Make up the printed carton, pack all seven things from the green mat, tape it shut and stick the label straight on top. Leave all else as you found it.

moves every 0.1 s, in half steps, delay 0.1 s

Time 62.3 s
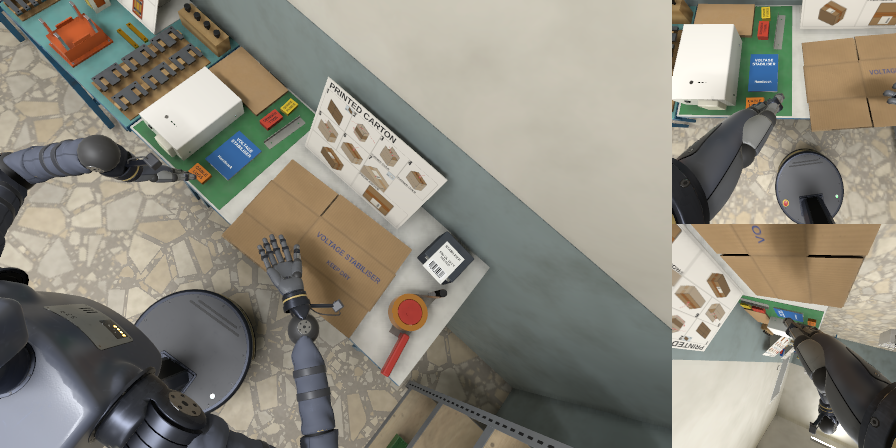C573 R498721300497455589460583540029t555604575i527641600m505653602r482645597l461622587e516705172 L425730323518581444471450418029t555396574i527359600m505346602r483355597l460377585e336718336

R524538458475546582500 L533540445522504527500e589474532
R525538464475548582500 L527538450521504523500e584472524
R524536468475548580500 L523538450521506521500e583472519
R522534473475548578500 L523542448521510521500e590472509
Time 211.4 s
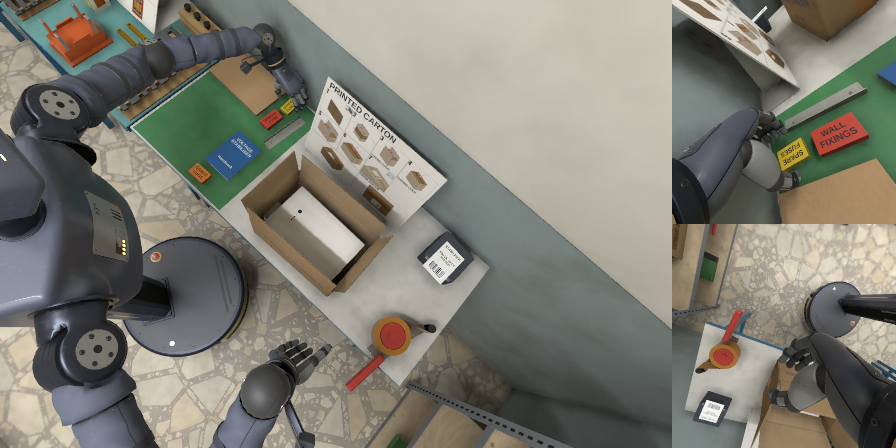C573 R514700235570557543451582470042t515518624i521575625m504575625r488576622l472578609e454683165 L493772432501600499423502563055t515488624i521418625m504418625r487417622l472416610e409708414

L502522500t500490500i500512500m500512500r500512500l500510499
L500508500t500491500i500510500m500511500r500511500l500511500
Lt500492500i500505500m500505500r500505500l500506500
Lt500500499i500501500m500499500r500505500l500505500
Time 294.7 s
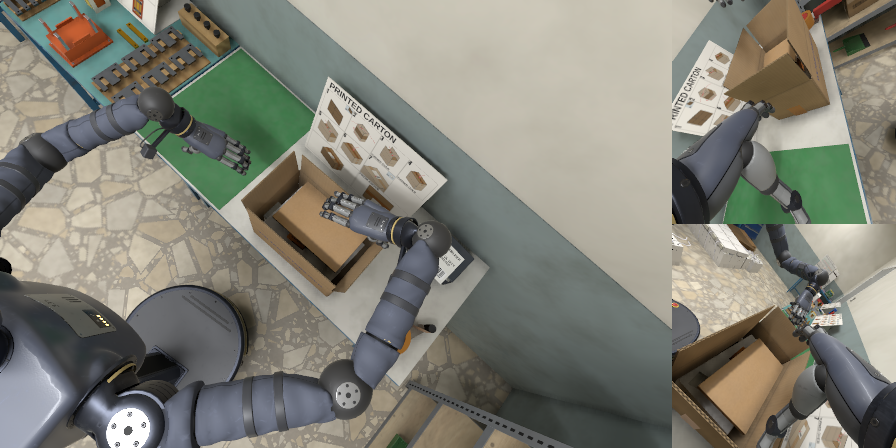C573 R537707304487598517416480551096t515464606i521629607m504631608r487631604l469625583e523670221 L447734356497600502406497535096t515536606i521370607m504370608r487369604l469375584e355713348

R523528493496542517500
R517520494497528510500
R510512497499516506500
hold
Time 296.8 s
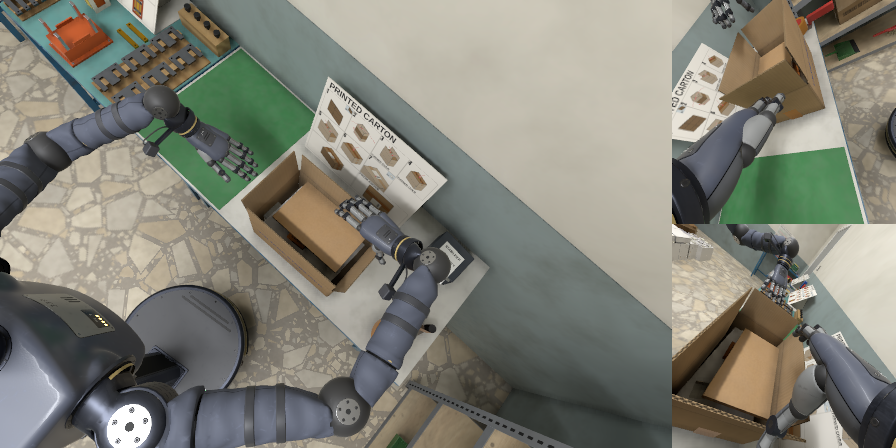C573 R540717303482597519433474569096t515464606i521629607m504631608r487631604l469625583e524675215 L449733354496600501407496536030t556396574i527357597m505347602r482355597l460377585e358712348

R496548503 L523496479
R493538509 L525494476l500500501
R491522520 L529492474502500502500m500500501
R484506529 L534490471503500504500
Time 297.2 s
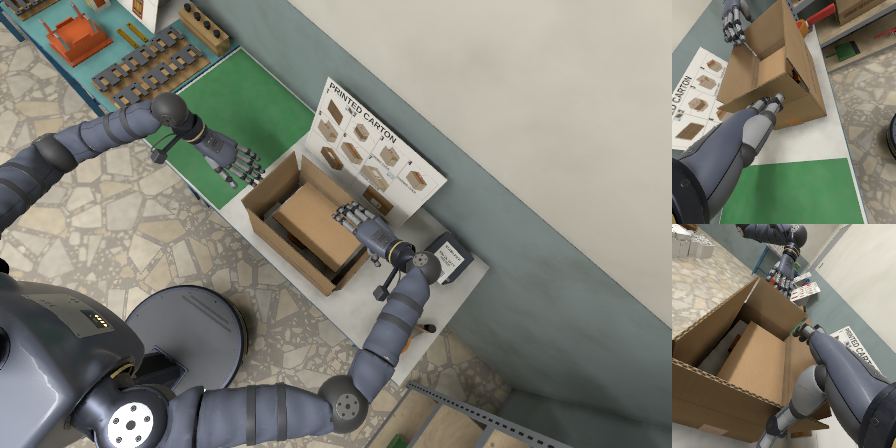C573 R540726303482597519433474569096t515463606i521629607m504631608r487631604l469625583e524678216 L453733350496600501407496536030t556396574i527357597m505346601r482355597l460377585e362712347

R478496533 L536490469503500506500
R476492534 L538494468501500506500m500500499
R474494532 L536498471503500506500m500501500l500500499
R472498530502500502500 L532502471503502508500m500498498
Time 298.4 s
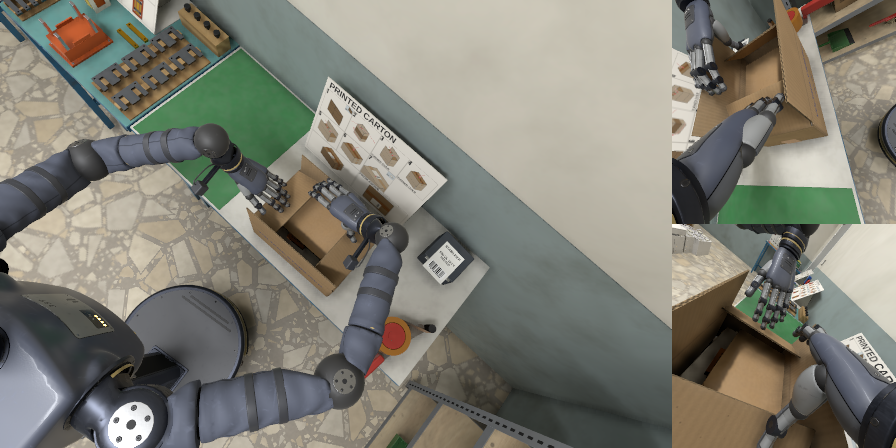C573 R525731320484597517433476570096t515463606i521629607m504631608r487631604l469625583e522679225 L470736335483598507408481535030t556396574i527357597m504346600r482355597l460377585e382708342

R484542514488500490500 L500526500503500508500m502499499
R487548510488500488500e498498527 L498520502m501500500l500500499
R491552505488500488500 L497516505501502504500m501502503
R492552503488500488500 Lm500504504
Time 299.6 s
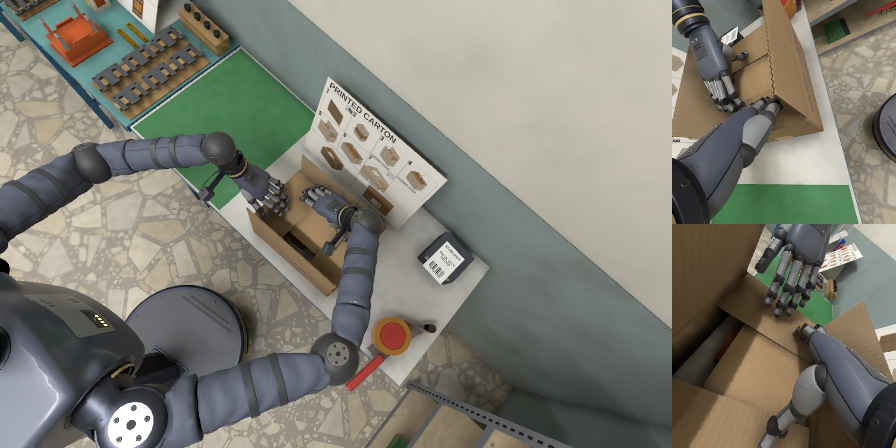C573 R521748323500600500431500572096t514463606i521629607m504632607r487631604l469625583e521680234 L469741336477597509409476535029t556396574i527357597m505347602r482355597l460377585e383710341

L485428508500500498500
Rt503501501 L482420505499500494500
R499508496m501496503 L483432492501500482500
L485460478505500465500
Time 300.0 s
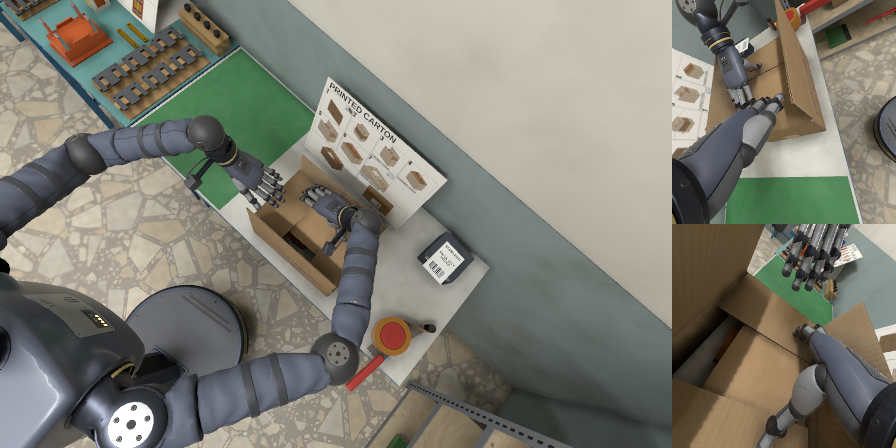C573 R521748323500600500431500572096t515463606i521629607m504631607r487631604l469625583e521680234 L466726337482598509408480535029t556396574i527357597m505347602r482355597l460377585e382705344

L490490461507500447500
L494516446508500430500
L495534436509500422500
R499508496m501496503 L496540432509500420500
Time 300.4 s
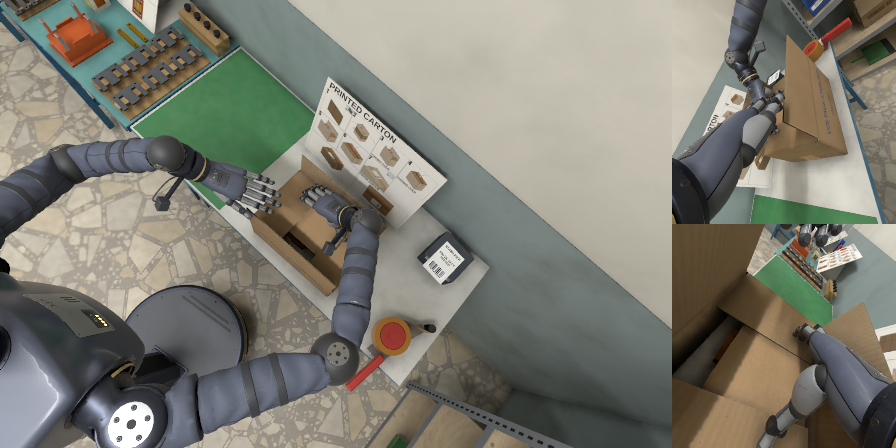C573 R521748323500600501431500572096t515463606i521629607m504631608r487631604l469625583e521680234 L466725327526596515408519535029t556396574i527357597m505347602r482355597l460377585e367717343

L501540439508502426500
L505542453507502438500
Rm501496502 L511544478504500459500
L519542505
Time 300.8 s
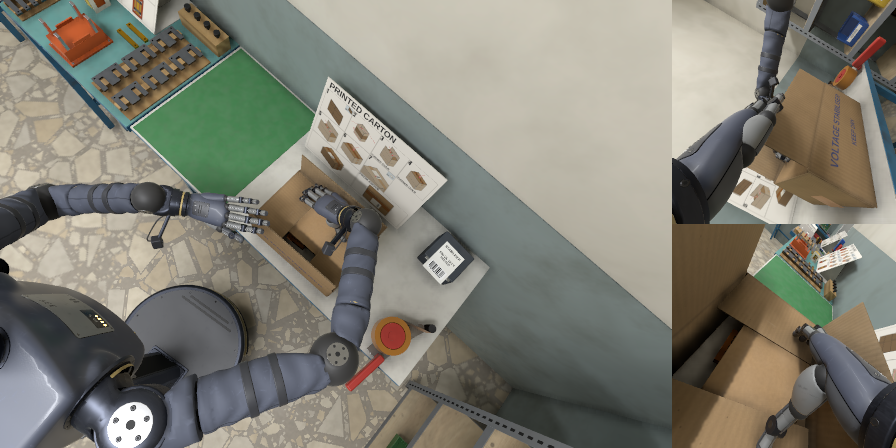C573 R521748323500600501431500572096t515464606i521629607m504631609r487631604l469625583e521681234 L468733316568571519428559537029t556396574i527357597m505347602r482355597l460377585e345738325

Rt502502501 L528534528498500498500
Rt502502500m502496502 L536524541496500503500
L541524545496500503500
L541530547
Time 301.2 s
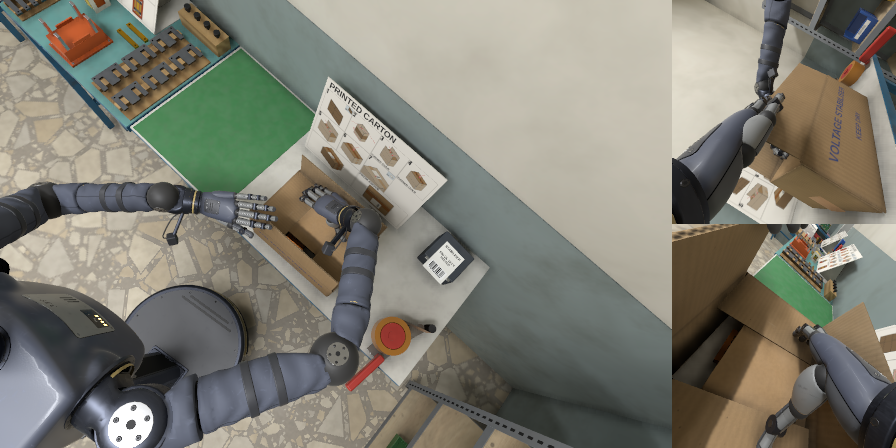C573 R521748323500600501431500572096t515464606i521629607m504630609r487631604l469625583e521681234 L475739323571568518431562536031t556396574i528355594m504347601r482355597l460377585e347736328

Rt502501501m501497501 L541538547502500500500m500501501
L543548546510498497500m500501502
Rm501498501 L534556540508496499500
L515558522501494508500i499504505
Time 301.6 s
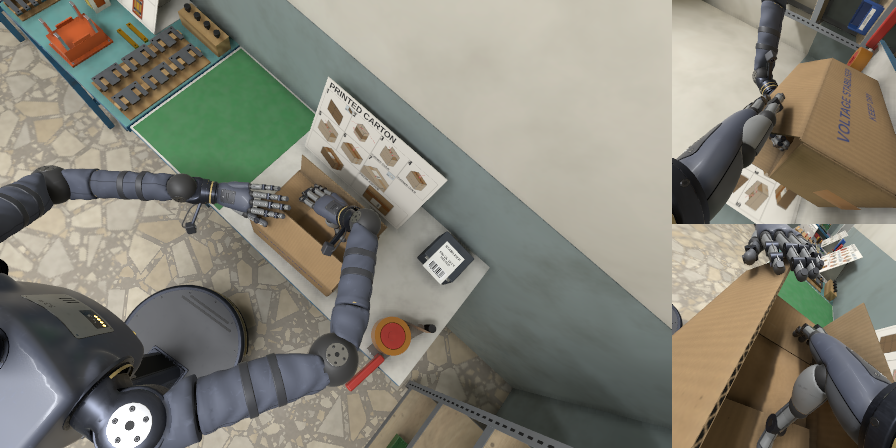C573 R521748323500600500431500572096t516464606i521629607m505629608r487631604l469625583e520681234 L483745332574565520433564538033t556396574i527353592m502345599r482355597l460377585e352730334

Rm500499501 L494550501489494522500i500505506m503504505
L475540481477492536500i500505507
Rt501500501m499499501 L466524473474492546500t499500501i501505506m504504505
L464512471475494552500t500500501i501507508
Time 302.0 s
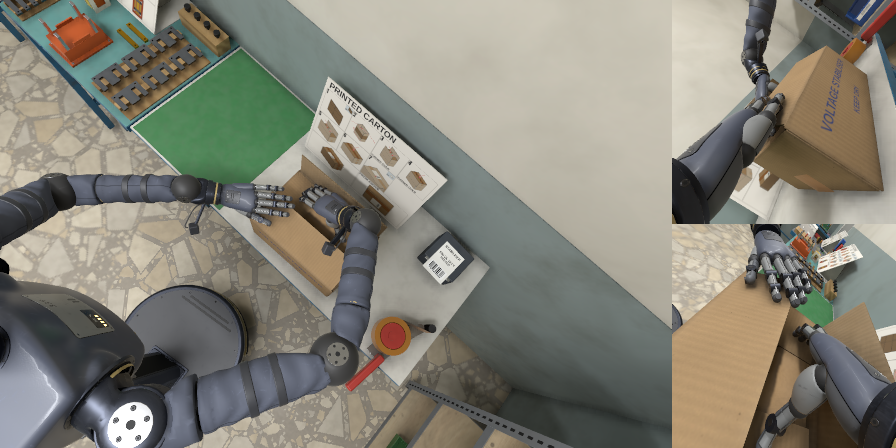C573 R521748323500600500431500572096t516464606i521629607m505629608r487631604l469625583e521681234 L479753330557581513419553525032t556396574i525355595m500343598r482355597l460377585e354735329

Rt500500501m499500501 L466500473479496553500m506506508
L468494476482496555500m505506507
L473494480485496555500t501500499i501504504m504506507r503502502
Rm499500500 L480494485491498550500i502502503m503507507r502502503
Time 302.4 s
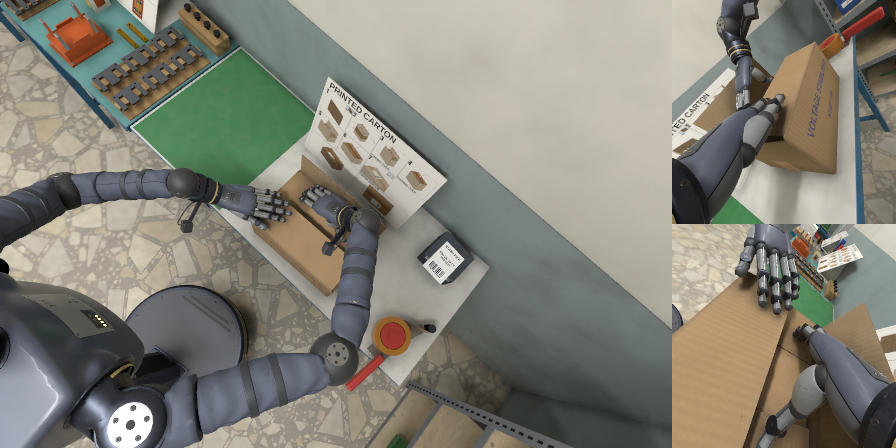C573 R521748323500600500431500572096t515464606i521629607m505629609r487631604l469625583e521681234 L472751325524597502404524516030t556396575i526359599m505345600r482354596l460377585e361731333

L486504490495500539500t499500500i502502502m502506506
Rm499501500 L491518493497502525500t499500500
L493522495500502514500i502502501m502506506r499500500
Rm498501500 Li502502502
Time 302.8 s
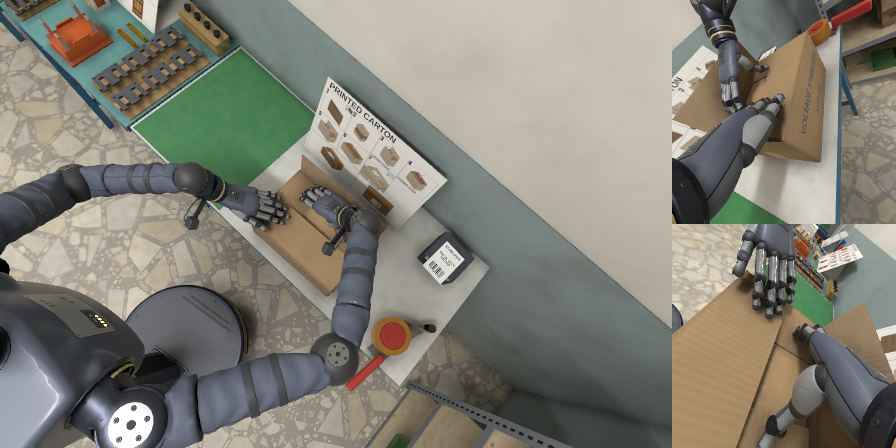C573 R521748323500600500430500572096t515464606i521629607m504630608r487631604l469625583e521681234 L470750324509600499402509515031t555396574i526357597m505344599r483355597l460377585e366727335

hold
Lm501507508r500501501
Rt501501500 Li503503504
R502486498t500507506i500492507m500492507r500492507l502493508
R499450494t500512510i500488510m500488510r500488510l503490511 Li503504504m501508509r500502502
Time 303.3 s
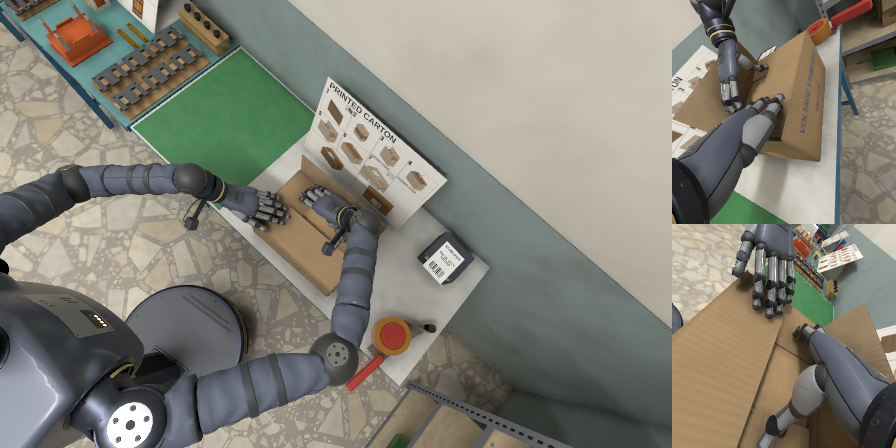C573 R521748322500600500430500572096t515464606i521629607m503630608r487631604l469625584e521680234 L470751324510600499402510515032t555396574i526356596m505344598r482354596l460377585e366728335

R497418492500502500500i500488510m501488510r500489509l502490510e509456477
R499400490500504500500t500508506i500488509m501487509r500488508l501489509e509448475 Li503504504m501508510
R501402494502512502500t500505503i500487508m500487508r500488508l500489509e506452473 Lm501509510
R508418499504524501500t500504502i500484507m500487506r500489506l500490508 Lm501510511r500502502
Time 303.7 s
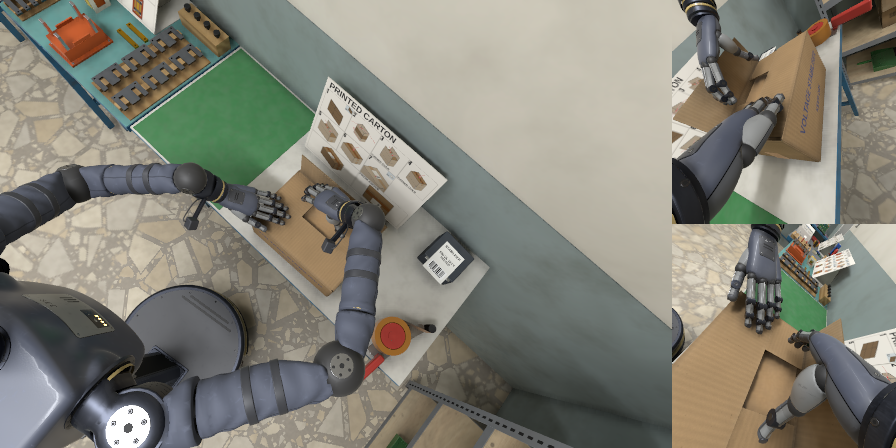C573 R520730321500600501432500574096t515476617i521614620m504615621r487615617l472611597e522670228 L470751324510599499402510515031t555396574i526356596m505344598r482355597l460377585e366727335

R517438504506536501500t500504502i500484504m500487503r500488504l500490506 Li503504504m501511512
R521454507506544501500t500506503i500489502m500488501r500488501l500491505 Lm501512513r500502502
R525466509508550503500t500509504i500489500m500488500r500488500l500490505 Lr500502503
R526474511510552503500t500510505i500490500m500488500r500488500l500492503e501476465 Li503503504m501512513r500502503
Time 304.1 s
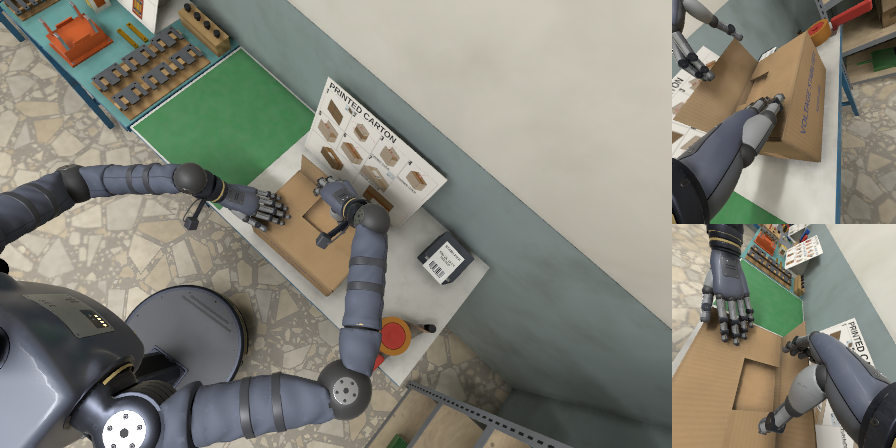C573 R523718322500600504452496588096t515482620i521597626m504600625r487601622l473598606e523666222 L470751324510599499402510515031t555396574i526357597m505345599r482355597l460377585e366727335

R523482509508554501500t500511504i500491500m500489500r500489500l500496502e500474470 Li503503504m501513513
R523488509508554501500t500510502i500497500m500495500r500494500l500496501e497470478 Li503503503
R523498507510552501500t500510501i500498500m500497500r500496500e497476480 Li503502502r500501501
R521504505510552501500t500510500e497476490 Lm501513513
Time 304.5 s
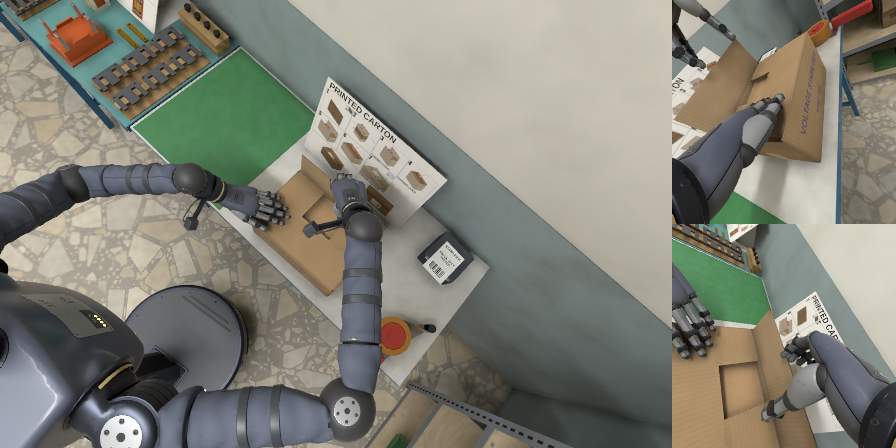C573 R529713324503599512495488599075t515496625i521586626m504587625r487588621l472589609e523659215 L470750324511599499402511515030t555396574i527357598m505345600r482356598l460377585e366728335

R519508505508554503500t500509500l500499500e497482496
R517510506508554503500t500499500m500499500e499492504 Li502502502m500514514
R517518506508548501500t500505500i500495499m500497499e499500510 Lm501514514
R515528508508536501500t500501500i500500499m500500499 Li501502502r500501501
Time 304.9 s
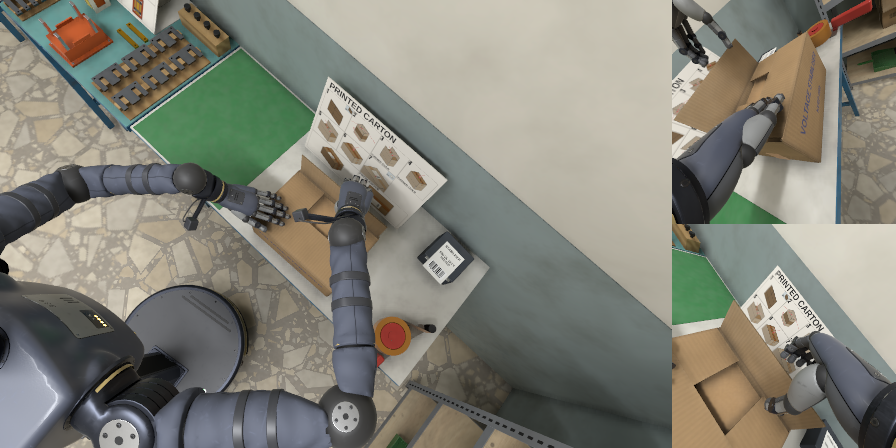C573 R532715325507598516530483594066t515504625i521585626m504585625r487586621l473588609e523656215 L470750324511599499402511515030t555396574i528357598m504345600r482356598l460377585e366727334

R511542505504524501500t500501499i500501500m500501500 Lm501515514
R504550501502512500500t500501499 Li501502501m501515515r500501500
R495544495498504500500t500502499 Li501501501m501516515
R482522484494500503500t500504500i500497500m500498500 Li500501501r501500500
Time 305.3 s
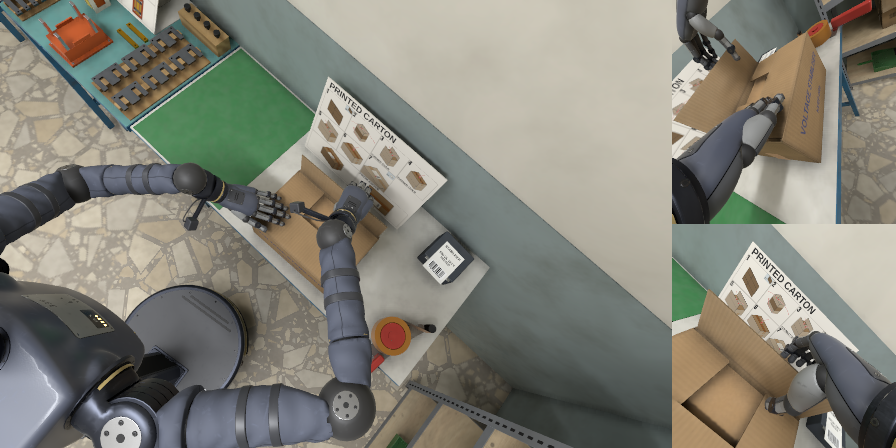C573 R534723325510598518547479586065t515506624i521585625m504585625r487586621l473588609e523660218 L470750324511599499402511515030t555396574i528358598m504346601r482356598l460377585e366728335

R474504473493500505500t500502500i499500500m500499500 Li500502502r501502502
R471498468491500505500i499500500m500501500 Li500501501r501499500
R469502466487500508500i500498500m500501500e498486488 Li500501502m502516515r500499500
R467510466483500508500i501495500e499486492 Li500500501
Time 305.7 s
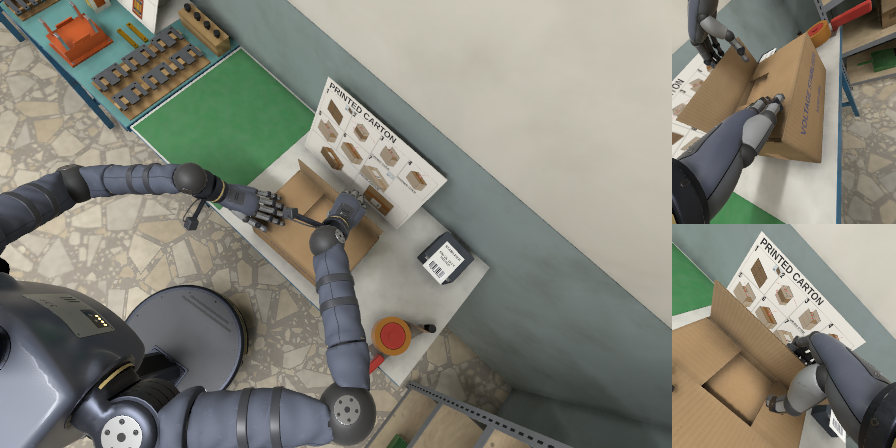C573 R529725320507599513548485586065t515509624i520590625m504587625r487586621l473588609e523661215 L470750324511599499402511516030t555396574i528358598m504346601r482356598l460377585e366728335

R467520466483498508500i501492500m500496500e499494496 Lm502517516
R469532470483498510500i501490500m500495500 Li499500500r500500499
R474540475485500508500i501489500m500494500 Li499501501
R479546479489500506500i501489500m501494500 L493518497r500500499
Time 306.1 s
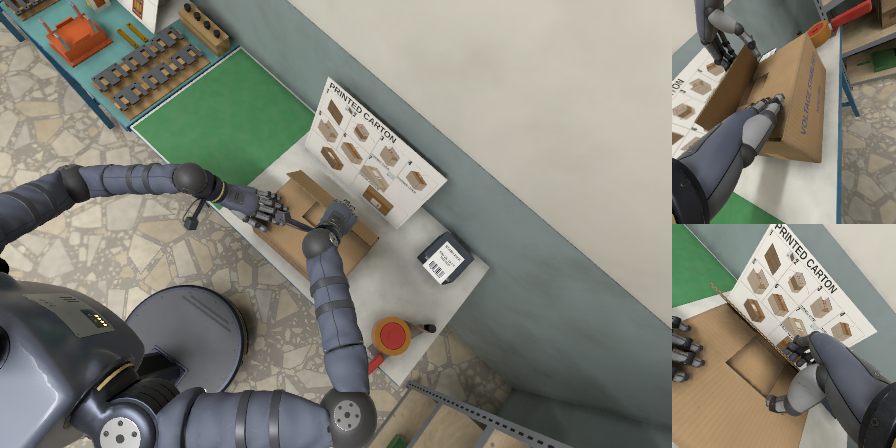C573 R523729313501600501549499587065t515509624i521590625m503588625r487586621l473588609e523659214 L470750324511599499402511516030t555396574i527357598m504346601r482355598l460377585e366727334

R483552482491498505500i501490500m501494500 L494514499500500512500i500500499m502518516
R486554484 L496508499499500510500
R488548488m501494499 L496500499499502508500m502518516r500500501
R493536491i500496501 L496492501499502504500
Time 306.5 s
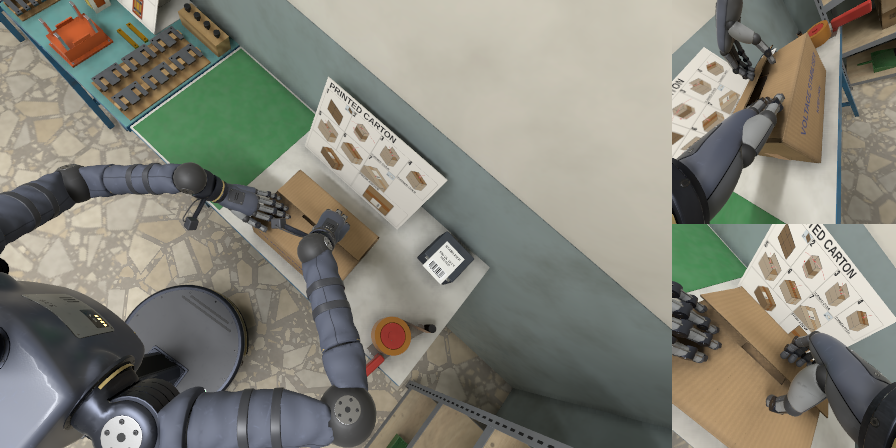C573 R520739310499600497549503587060t515509624i522581625m504585625r487586621l473588609e524663215 L470750324511599499402511515029t555396574i527357597m504348603r482355597l460377585e366727335

R495524495i500499501m500496500 L505494507500500500500m502516514
Ri500500501m500500501 L521500517499500492500m502513511
Ri500501501m500503501 L534510526496500488500m500509507
Rm500504500 L539524531496498488500m498501501
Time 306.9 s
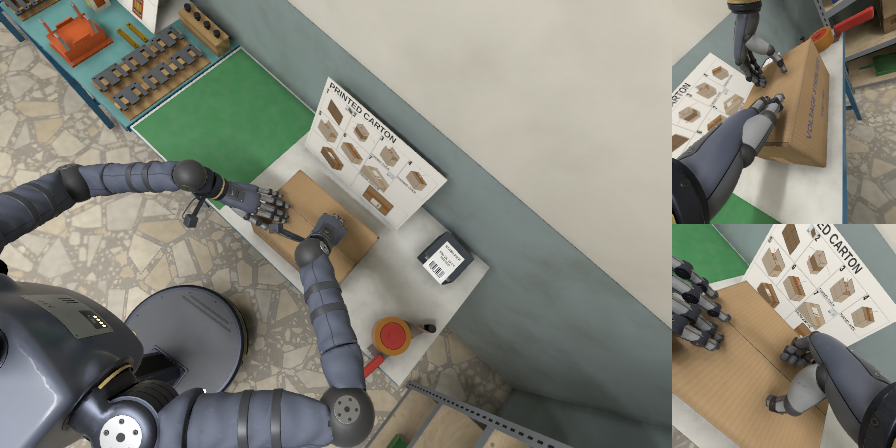C573 R519740309499600498549502587058t515509624i521582626m504582625r487586621l473588609e524664214 L473747326517599498403517516022t555396574i527357597m508361615r482355598l460377585e367727334

Ri501501500 L532536526499498490500m498497498
R502514500i501502500m499503500e499494508 L518544514m497496497
R503500495494502503500i501503500m500501500e498486502 L507542503
R509478491496504503500i501503500 L502532500499500506500m496501501
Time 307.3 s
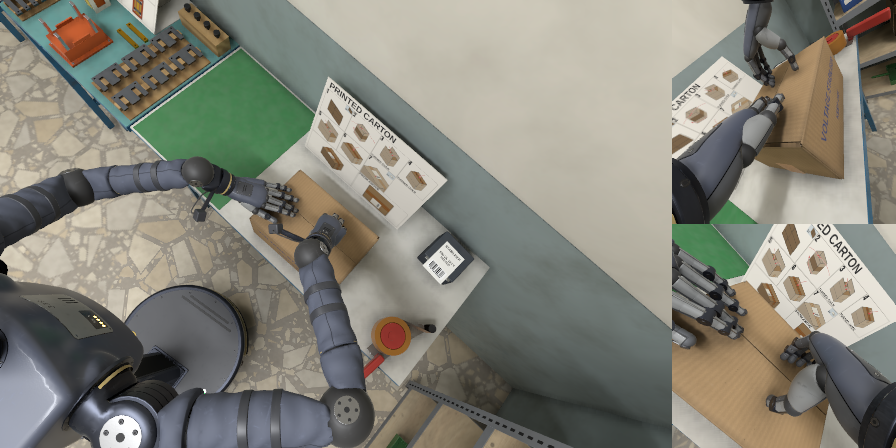C573 R519740309499600498549503587061t515509624i521583626m504586625r487586621l473588609e523662214 L479752330525597497405526516027t555396574i527357597m508351607r482355598l460377585e367729332

R525460474498514500500 L500524500m495503503
R547458445502528498500
R564464422502538498500 Li500500501m494505505
R570470411502544498500 Li500500501
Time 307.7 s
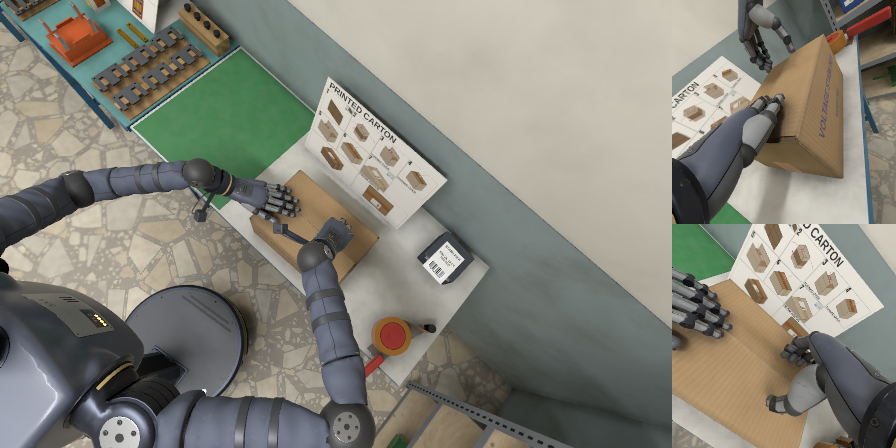C573 R525732300499600498562502579062t515509624i521585625m504586625r487586621l473588609e523662202 L479754330526596496405527516030t555396574i527355595m506347602r482355598l460377585e367730332

R564474422502540498500e487508425 Li500501502m495505506
R548480443502532500500e488504447 Lm495505506
R531490465500520500500 Li500503504
R514498486 Lm496505505
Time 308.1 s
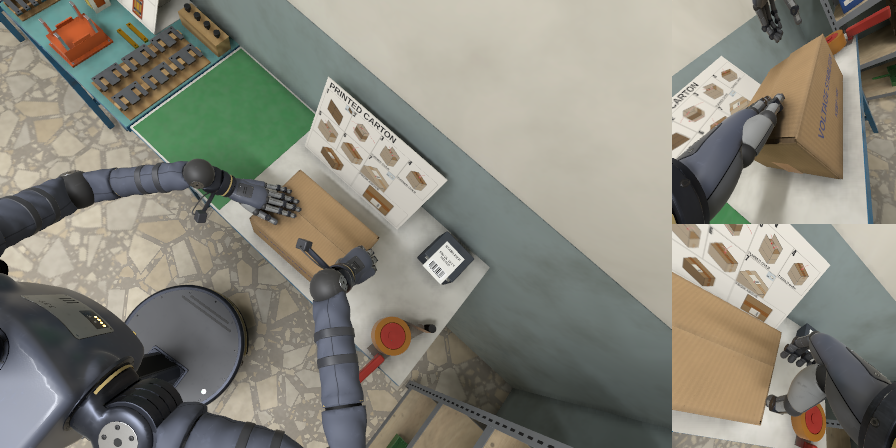C573 R537727284499600501581500559062t515509624i521585625m504586625r487586621l473588609e520663189 L479754329526596496405526516031t555396574i527354594m504346602r482355598l460377585e367730332

Li500504504m496506506
R503502504 Li500505505m497506506
Li500504504
hold
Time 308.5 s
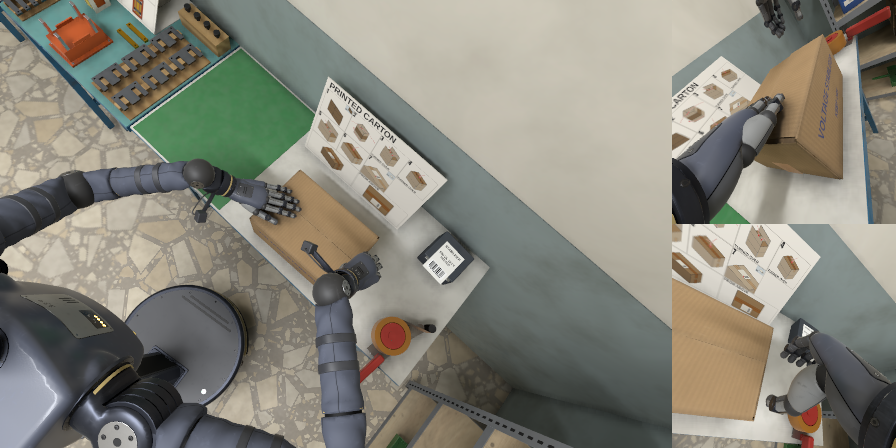C573 R538726283500600500582500558062t515509624i521585625m504586625r487586621l473588609e520663189 L479754329526596496405527516030t555396574i527356595m504347602r482355598l460377585e367730332

hold
R505504503
R505504505
Li500504505
hold
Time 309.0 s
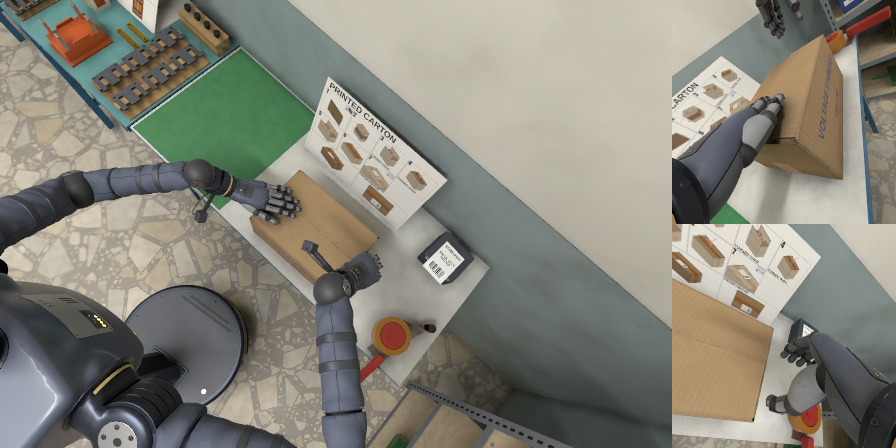C573 R538727284500600500581500558062t515509624i521585625m504586625r487586621l473588609e520663189 L479754329526596496405527516030t555396574i527356595m504347602r482355598l460377585e367730332

hold
hold
R503502504500500498500 Li501504505m498506506
R503498508
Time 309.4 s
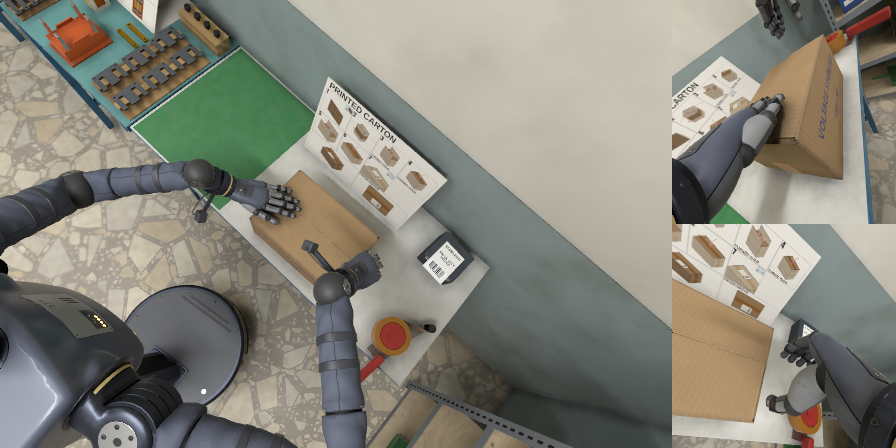C573 R538727284500600500582500558062t515509624i521585625m504586625r487586621l473588609e520663189 L479754329526596496405527516030t555396574i527356596m504347602r482355598l460377585e367730332

R502496512501498496500 Li501504504
R503492518501498494500e503504510
R501492522501498494500e505506518
R502490526501498492500e505506522 Li500505504
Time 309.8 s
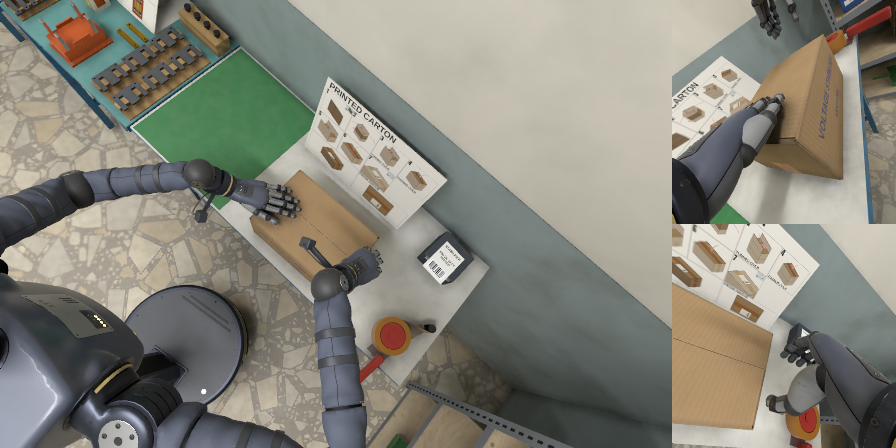C573 R538725287504600501581496559062t515509624i521585625m504586625r487586621l473588609e521664192 L479754329526596496405527516030t555396574i527356596m504347602r482355598l460377585e367730332

R500486530501496492500e505508523
R499484535503496490500e507516521 Li500505505
R499484536503496490500e507518523 Li500503504
R495484539505496489500e506516529
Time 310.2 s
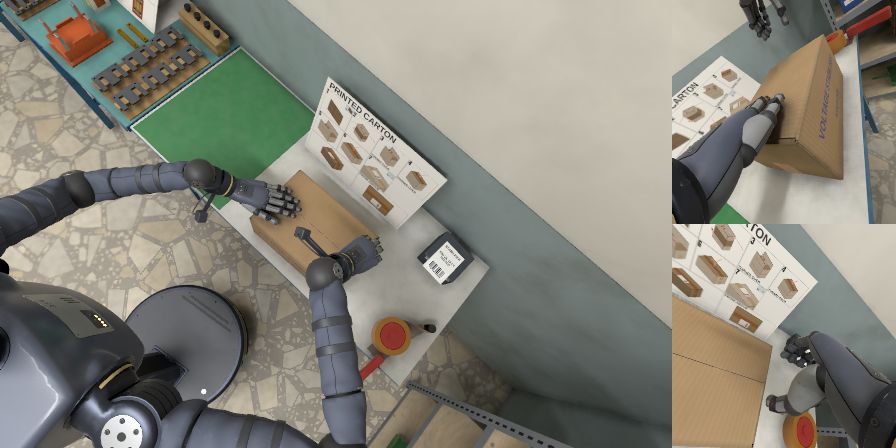C573 R538722293511599502579490561062t515509624i521585625m504586625r487586621l473588609e522666196 L479754329526596496405526516029t555396574i527357596m504347602r482355598l460377585e367730332

R494482543507498491500e506524531 Li500504505m497506507
R492480546509500491500e507530533
R492482544509500491500e504534532 Lm497506507e508498501
R492482542509502493500e503540532 Le506496501
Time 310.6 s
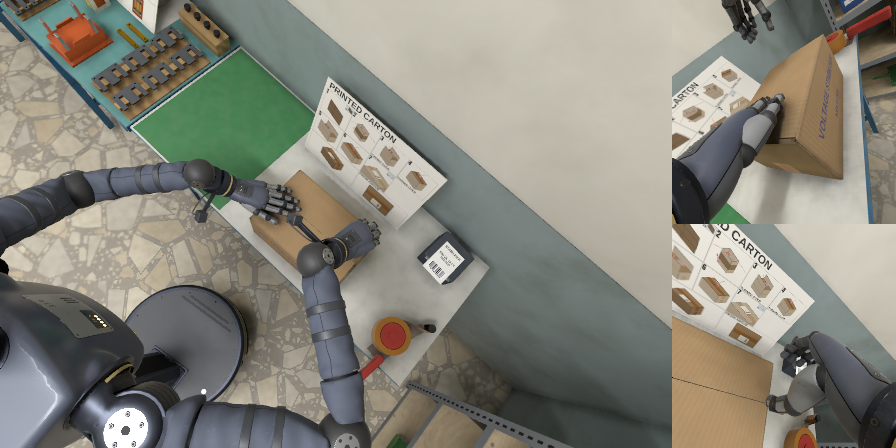C573 R536716304519598508577480561062t515509624i521585625m504586625r487586621l473588609e524673204 L479754329526596496405527516030t555396574i527357597m504346602r482355598l460377585e367730332

R493482539511504494500e500544530 Lm497505506
R497484537514506496500e498550527 Lm498505505
R500488530514510498500e494556529 Li499504505m498507507
R503492524514514500500e491562523 Lm498508508
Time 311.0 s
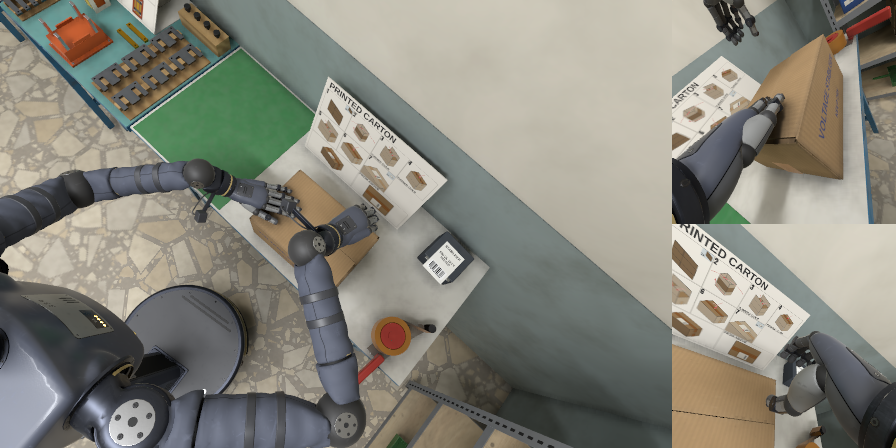C573 R535712311523596516579472555062t515509624i521585625m504586625r487586621l473588609e523684211 L479754330526596496405527516030t555396574i527356597m504346602r482355598l460377585e367730332

R510494515515516504500e487564522 Lm498505505
R517500504515520506500e484566514 Li500503503m498505505
R523506493515524506500e479568509
R531514479513528508500e474570504 Lm498506506
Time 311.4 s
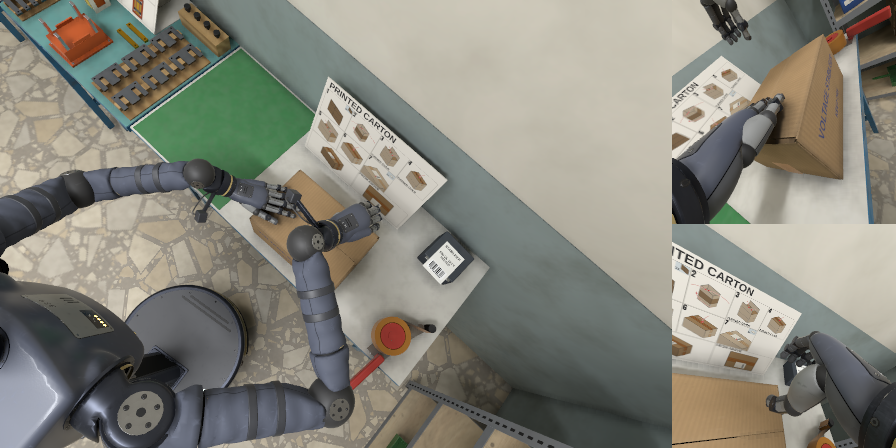C573 R538712312522595524587470539062t515509624i521585625m504586625r487586621l473588609e519698215 L479754330526596496405526516030t555396574i527357597m504346601r482355598l460377585e367730332

R538522466512530510500e471570498 Li499504504
R542532454510534513500e467570495 Lr500499498
R544540441508538515500e462570491 Lm498506507
R546550429504540516500e460566486 Li499504503r500501500
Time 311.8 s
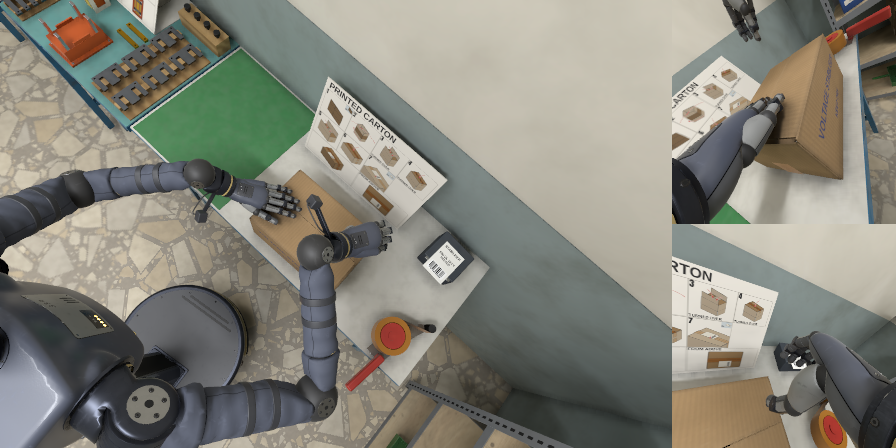C573 R546717304520594526596476516062t515509624i521585625m504586625r487586621l473588609e514710214 L479754329526596496405526516030t555396574i527357597m504346601r482355597l460377585e367730332

R545556417502540514500e459562480 Lr500501501
R541562405500542514500e456558476 Li499504504
R536566396496544517500e454554474 Li499502503
R531568391494544517500e454548472 Li500502503
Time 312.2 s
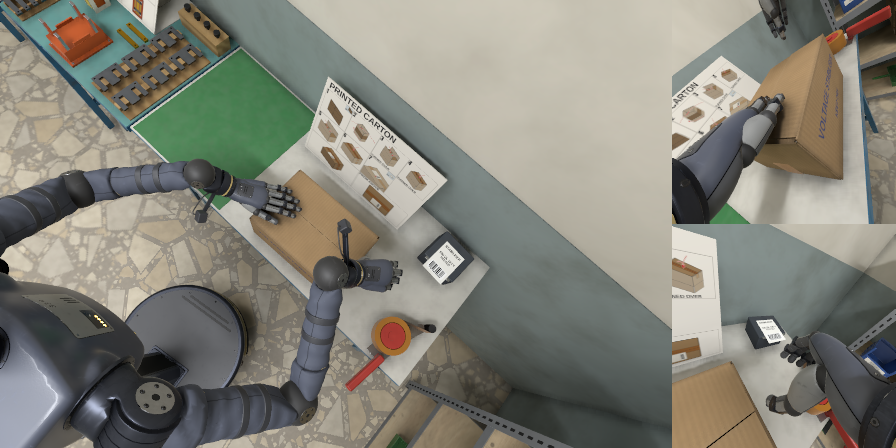C573 R554730284516596522598487485062t515509624i521585625m504586625r487586621l473588609e505724209 L479754329526596496405526516030t555396574i527357596m504346602r482355597l460377585e367730332

R523568388494542515500e453542468 Li500504504
R516564385492540513500e455536468 Lm498507507
R510560385492538513500e457532468 Li499504505
R502556389490536512500e459528469
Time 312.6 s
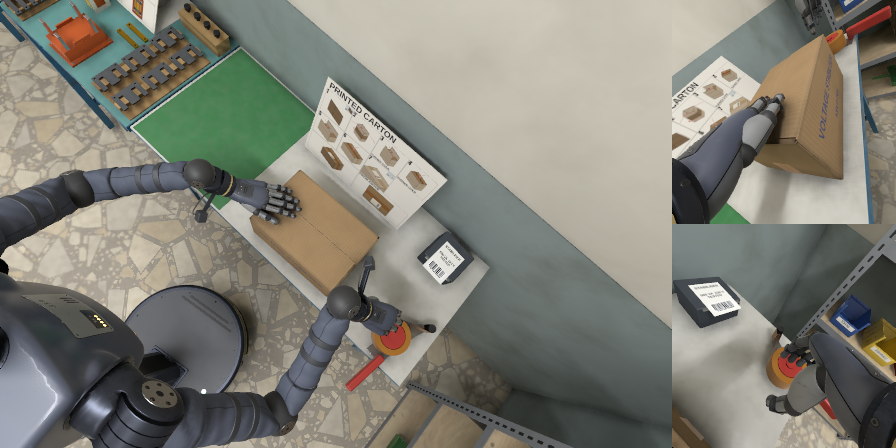C573 R558746254509599513588498452062t515509624i521585625m504586625r487586621l473588609e492735200 L479754329526596496405526516030t555396574i527357596m504347602r482355597l460377585e367730332

R495550396490534512500e462522473
R493542406491530509500e466516474
R490536417491528507500e470512476
R490528427491524507500e475510481
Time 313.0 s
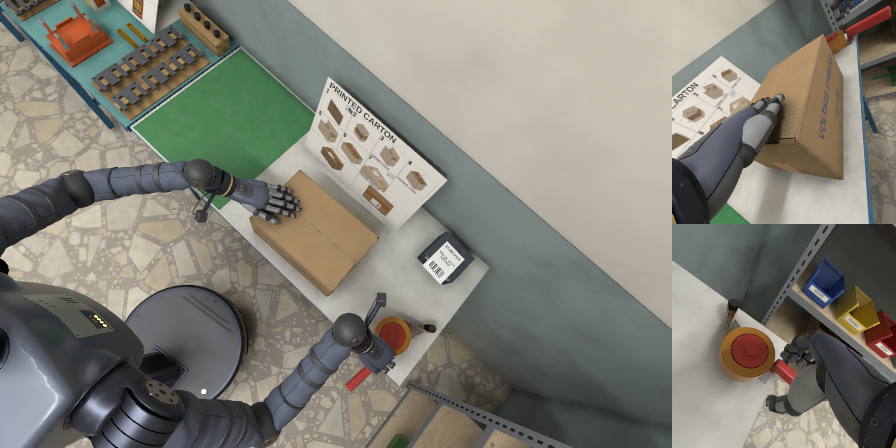C573 R557755234504600506576501435062t515509624i521585625m504586625r487586621l473588609e485739195 L479754329526596496405526516030t555396574i527357597m504347602r482355597l460377585e367730332

R489522439493518507500e480508485
R492518455493514505500e484506488 Lm499506507
R496512470494510503500
R498506484 Li500503503
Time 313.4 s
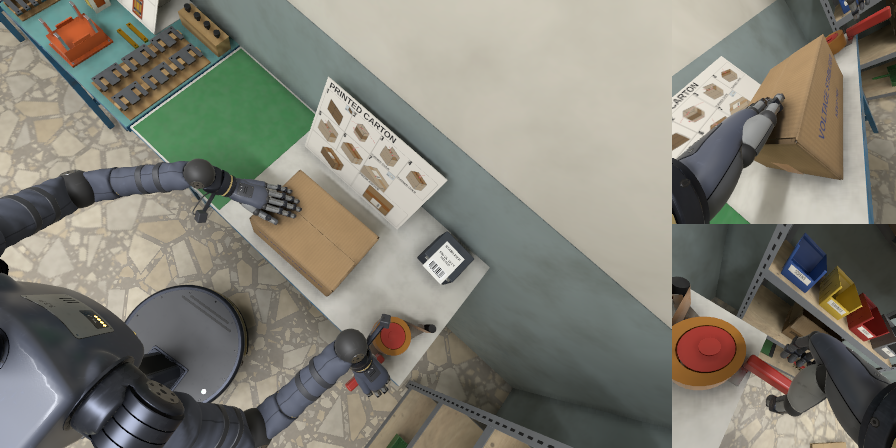C573 R554759221500600501566500425062t515509624i521585625m504586625r487586621l473588609e481741191 L479754329526596496405526516030t555396574i527357597m504346602r482355597l460377585e367730332

Lm499506506
hold
hold
R503514504 Lm498507507
R502528502
